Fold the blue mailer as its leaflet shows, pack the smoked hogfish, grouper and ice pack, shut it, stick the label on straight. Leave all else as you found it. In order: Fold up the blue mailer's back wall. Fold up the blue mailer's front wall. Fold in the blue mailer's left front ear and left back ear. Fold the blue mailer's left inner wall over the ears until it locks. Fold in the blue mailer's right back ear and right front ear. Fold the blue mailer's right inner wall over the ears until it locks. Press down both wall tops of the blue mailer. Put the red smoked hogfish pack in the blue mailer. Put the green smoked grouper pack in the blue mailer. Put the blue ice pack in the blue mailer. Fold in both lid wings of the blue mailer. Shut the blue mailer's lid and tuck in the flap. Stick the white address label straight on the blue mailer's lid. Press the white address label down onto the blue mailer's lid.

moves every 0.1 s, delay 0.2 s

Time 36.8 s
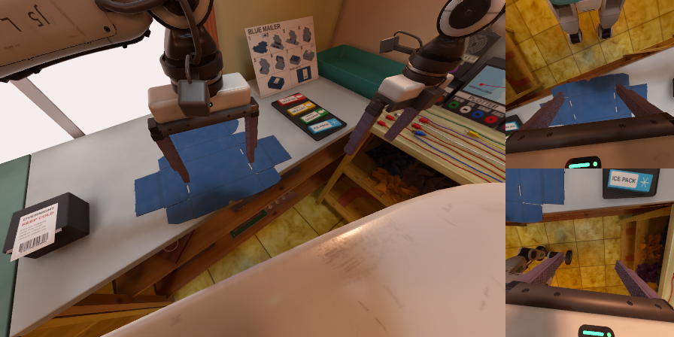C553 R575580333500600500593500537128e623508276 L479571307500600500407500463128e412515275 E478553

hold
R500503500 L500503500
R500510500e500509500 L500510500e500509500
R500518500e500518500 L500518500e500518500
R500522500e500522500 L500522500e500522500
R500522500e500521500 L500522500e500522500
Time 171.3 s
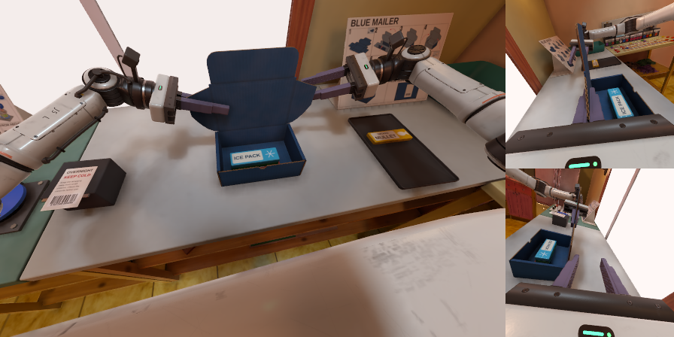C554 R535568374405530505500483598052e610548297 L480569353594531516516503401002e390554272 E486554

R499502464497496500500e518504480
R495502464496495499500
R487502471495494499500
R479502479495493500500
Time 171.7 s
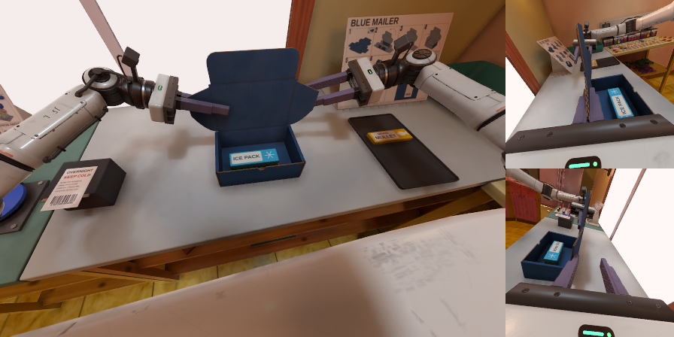C554 R534569364405531500496487599052e615549291 L480569352594531513513503401002e391554273 E486554

R476502485495493500500
R474501492495494499500
R473501498496496499460
R476500503498498500460
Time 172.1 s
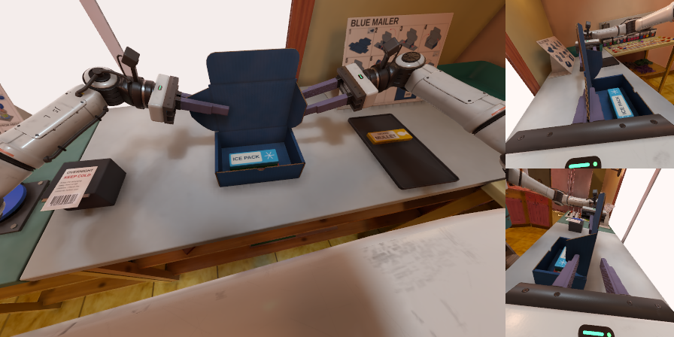C554 R525569357406531489486494599052e613551293 L480569352594531514514503401002e391554272 E486554

R481499504499499500460
R487500503500500500460
R491500500
R494500499
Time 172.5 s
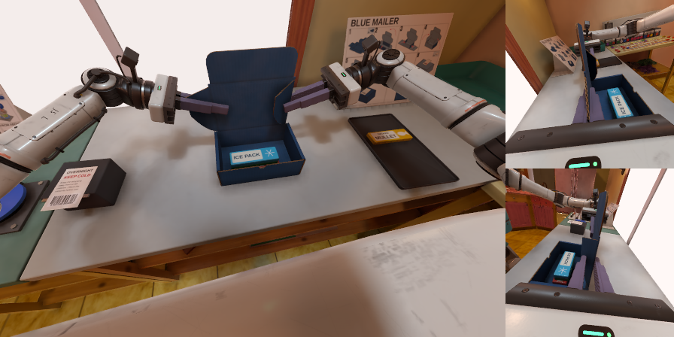C554 R517569358406531486484496599012e608552297 L480569353594531516516504401002e390554272 E486554

hold
hold
R498500500
hold
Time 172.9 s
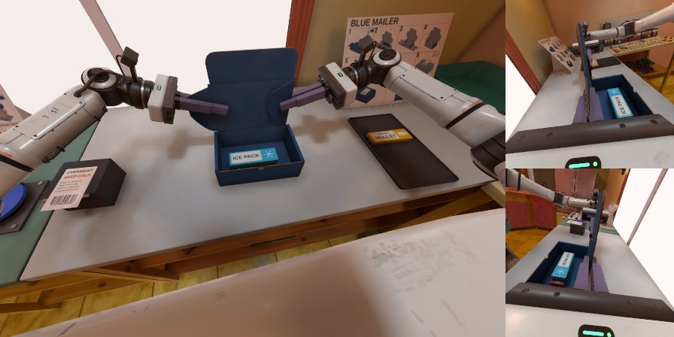C554 R516569358406531486484496599005e608552298 L480569353594531515515503401002e391554272 E486554

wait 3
L503500501500499500540
L503500501500499500540
L503500500500499500540
L503500500500499500540
L503500500500499500540
L500500500500499500526
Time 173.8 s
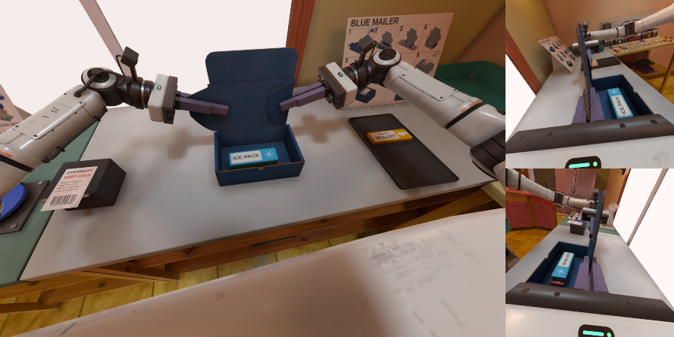C554 R515569357406531486484496599005e608552298 L480569353594531515515503401026e391554272 E486554

hold
hold
L490499499501500500500
L471498496
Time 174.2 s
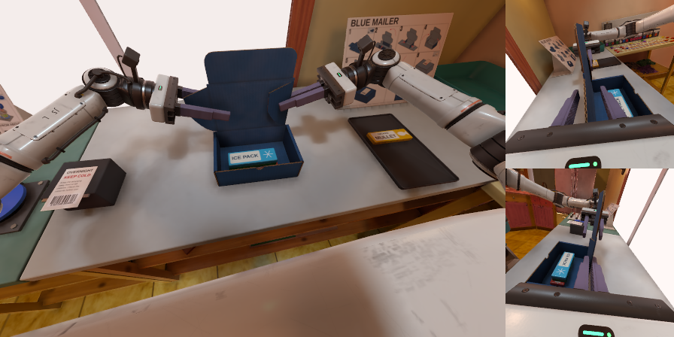C554 R515569357406531486484496599005e608552298 L480569353594531516516503401052e390554272 E486554

L455497493501500500500
L449498491502498500500
L450498495504496501500e477495475
L452498501506494501500
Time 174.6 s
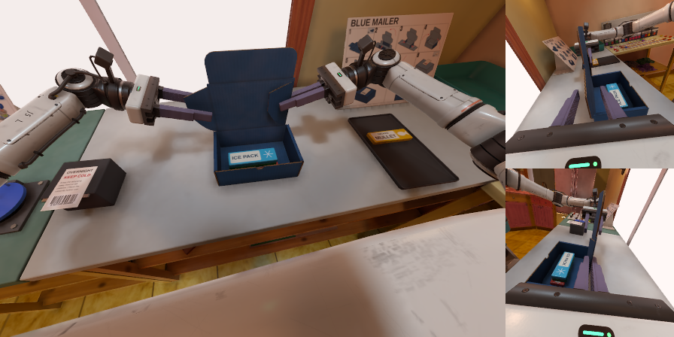C554 R515569357406531486484496599005e608552298 L463568350593531518517505402052e383554265 E486554

L464498515507492501500
L481500533507492502500
L503501535505494502500
L525502520503497501500
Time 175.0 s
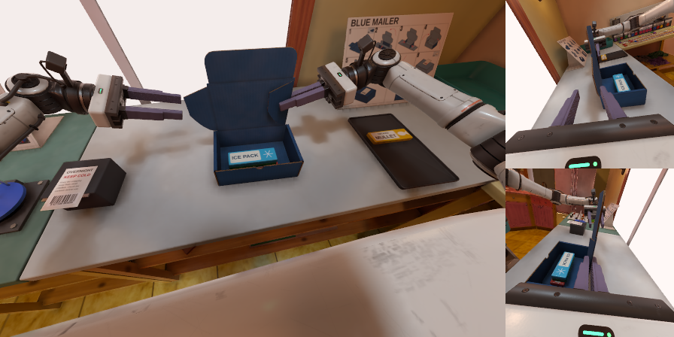C554 R515569358406531486484496599005e608552298 L448567357590530531528516405052e380553261 E486554

L531502497500500500500
L523503476497503499500
L516503469495505499500
L519503473495506499500
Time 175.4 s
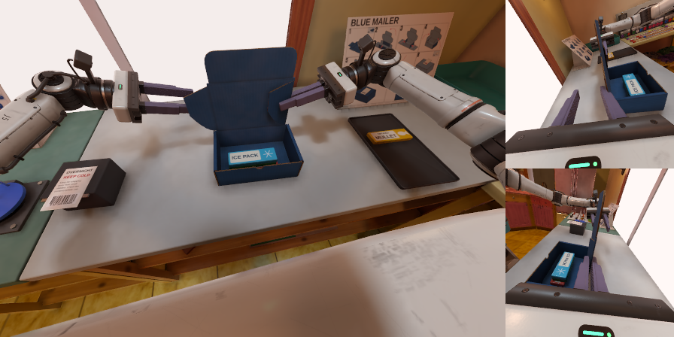C554 R515569357406531486483496599005e608552298 L458568357590530532528516405052e381554262 E486554

L525503481495506499500
L528503488495506499500
L528502496495506499500
L527501503496506500500
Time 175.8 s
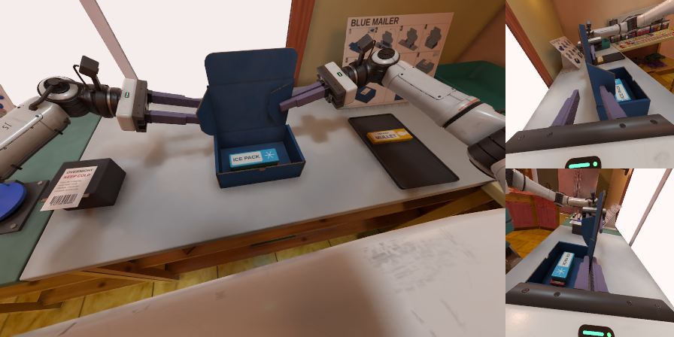C554 R515569357406531484481496598005e607552298 L467569349592530523521509403051e381555262 E486554

L525500508497504500460
L521500510499502500460
L515500508500500500460
L510500504
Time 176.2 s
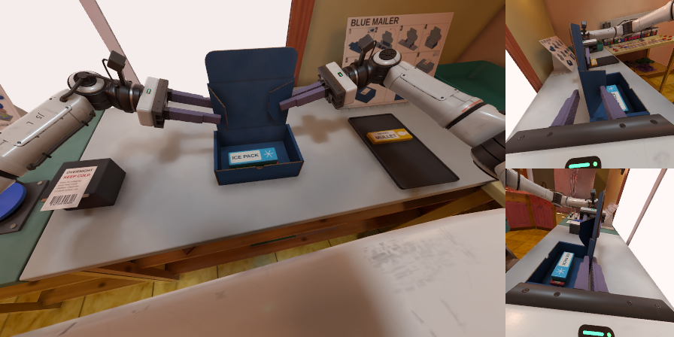C554 R516569358406531487485496599005e608552297 L477569351594531515515504401052e388555270 E486554

L506500502500499500460
L502500502500500500472
L502500500
hold
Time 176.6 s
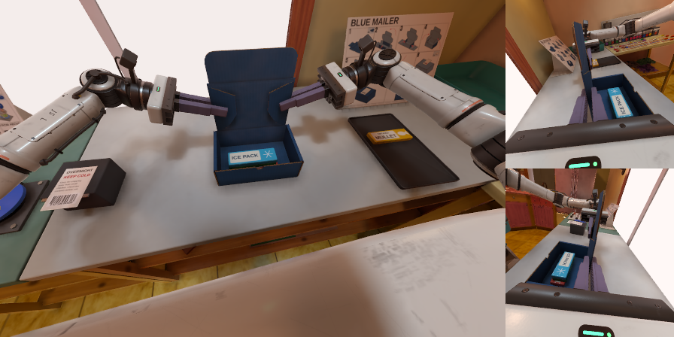C554 R516569357406531485483496598005e607552298 L480569352594531514514504401007e390555272 E486554

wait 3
L499500501500498499514
L496500500500499499500
L495499500
L493499499
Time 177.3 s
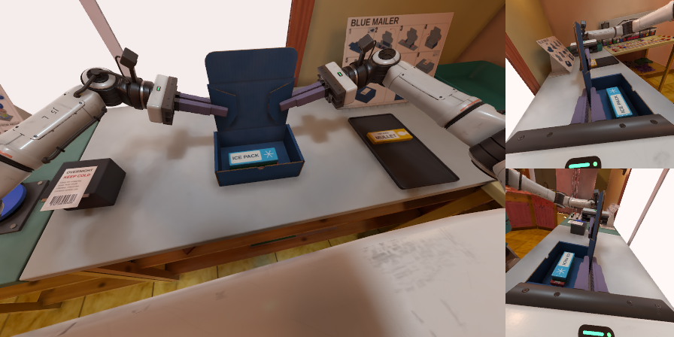C554 R515569357406531485483496598005e607552298 L479569352594531514513504401006e390555272 E486554

L486498497e490495493
R500500498501499501500 L477496497500499500500e488495490
R501501494508500502500e509498492 L468494496e487496489
R502502489517500503500 L465491495500500501500
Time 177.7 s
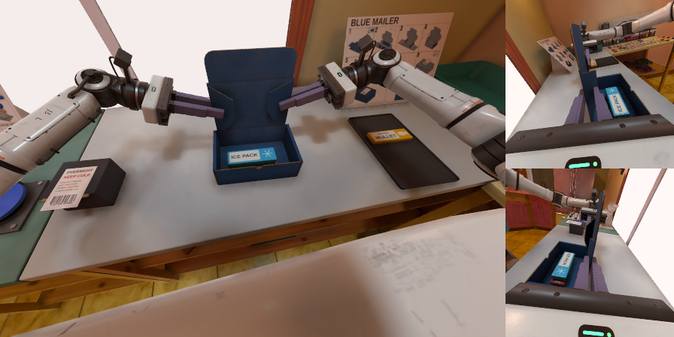C554 R515569358406531487485496599005e608552297 L474569351594531515514504401021e387553269 E486554

R503504485524499504500 L473481498500499507500
R503506482528499505500 L486471501500498513540
R504508481530499505500 L499462501500498519540
R503510483530499505500 L511456499500498522540
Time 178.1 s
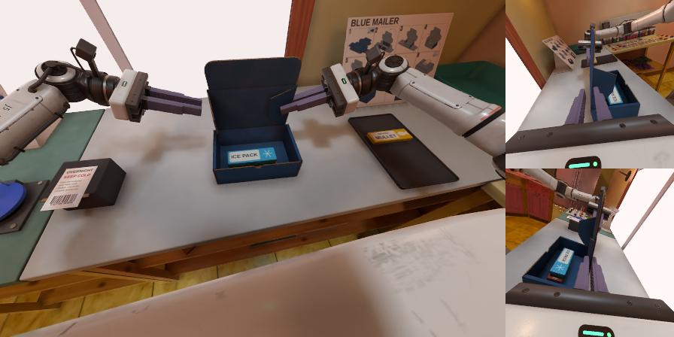C554 R516570352405530496486468594005e617552287 L462562350591537516516505401020e383545267 E486554

R502510487525499504500 L531460492500497526540
R502507491518499503500 L548470485499496529520
R501504495509499502500 L557483480500496530500
L560495477500496530500
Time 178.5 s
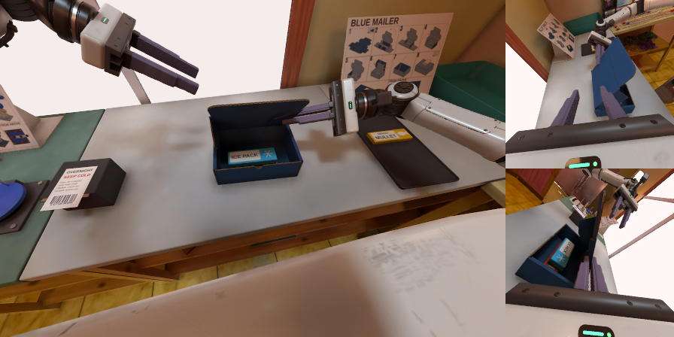C554 R517574346403525507488433573005e623552278 L471545347572567519516511402060e390521274 E486554

L558505477500496529500
L553509480500496527500e573457512
L538511486500497520500
L524511491500499512500
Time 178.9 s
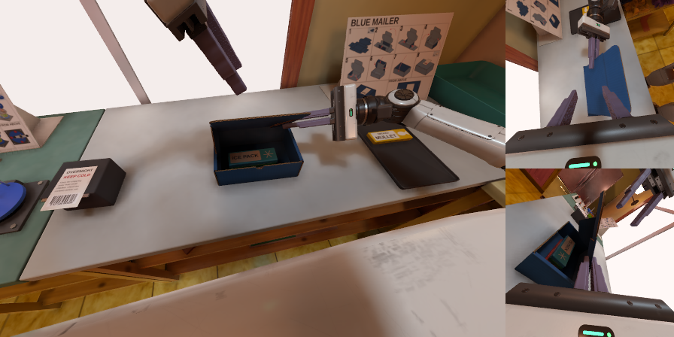C554 R517575345403524507488429570005e623552278 L496544338534591522515518403062e418499281 E486554

L510507496500500505500
hold
L500500500500500500500
hold
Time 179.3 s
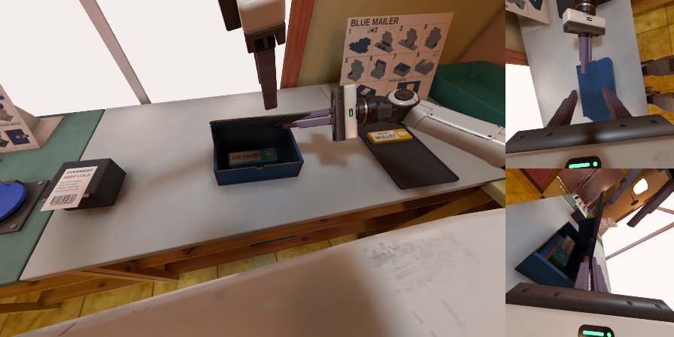C554 R517575345403524507488430570005e623552277 L505547334517596523514521403062e428495282 E486554

L501501499
L501508493
L500517486
L500521486
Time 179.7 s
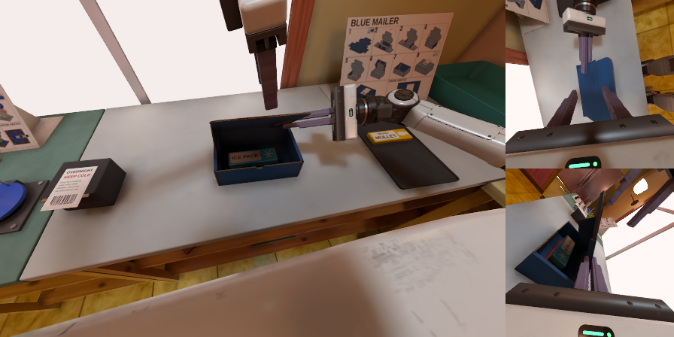C554 R517575345403524507488430570005e623552277 L505548334517596523514521403062e428496282 E486554

L500521490
L500523495
L500525499
R500498500498500501500 L499524504500501500500
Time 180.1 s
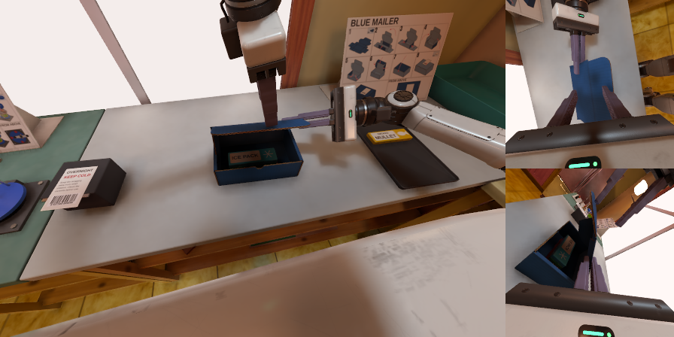C554 R517575345403523507488428568005e623552277 L505556329518596524514521403062e424498283 E486554

L498523509
L497521514
L497518518
R500500497502499502500 L497515517
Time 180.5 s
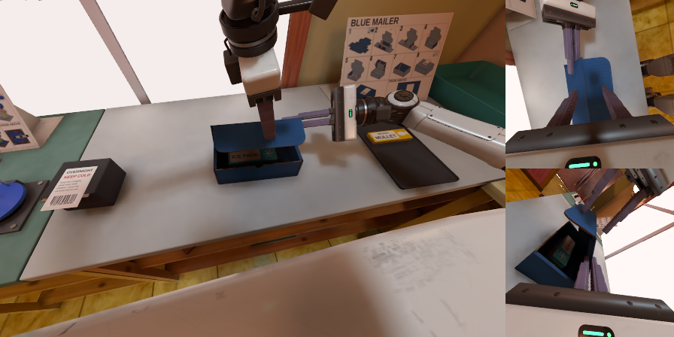C554 R517575346403524508489429569005e623552277 L505565330518596522514520403062e424503285 E486554

R500502495506498502500 L498513512
R501505492512498503500e501511491 L499516503
R501509490518497504500e501517487 L500520494
R500511489520497504500e499523485 L501523490
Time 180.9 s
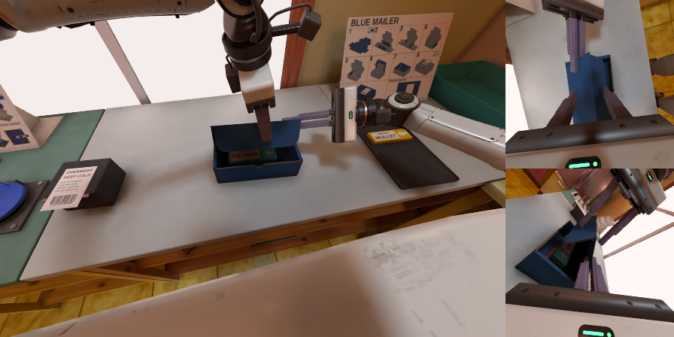C554 R517576345403522511490424564005e624553275 L504571335518596522514520403062e425506286 E486554

R500511491519497504500e496528485 L500522490
R501508493514498504500e495524488 L500517494
R501505495508498503500e496517492 L500508496500500501500
R500502497504498502500 L501498487494500500500
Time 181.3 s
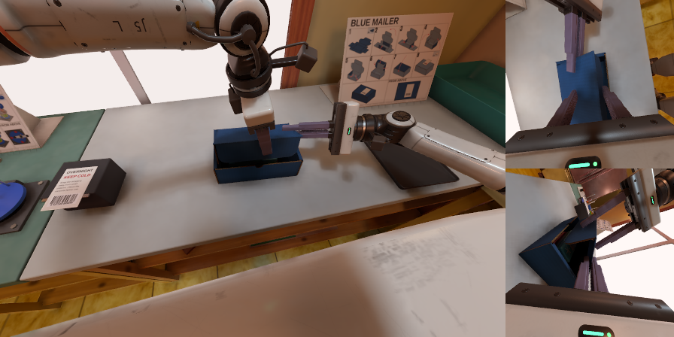C554 R518581342402515515492409541005e624562268 L505580330518596523514521403062e423508287 E486554

L502489478489500499500
L503489482491500499500
hold
hold
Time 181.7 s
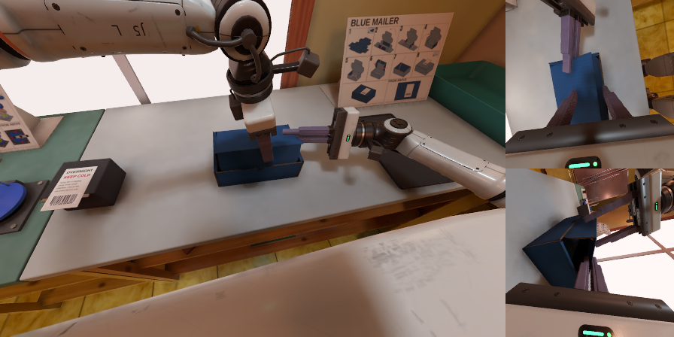C554 R518581341402514514492407537005e623564268 L506578324519597514514512402062e423508287 E486554

hold
R501500500501500501511 L500500500
R502500500e498507497
R503500500e497509496
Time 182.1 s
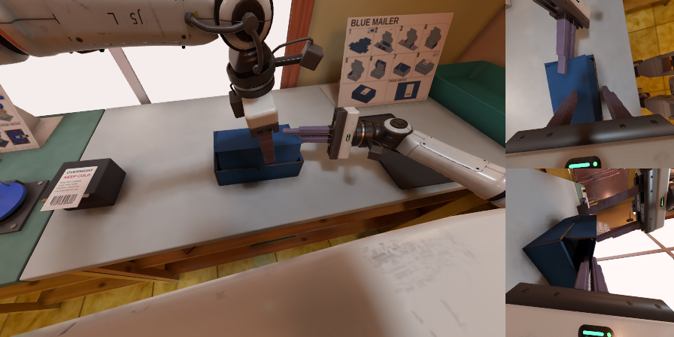C554 R518581341402514514492407536005e623564268 L506577323519597513514510401062e423508287 E486554

R504500501e498508496
R511498502e499506495
R520498503e500506492
R530498505e500506490 L499501499500500500500
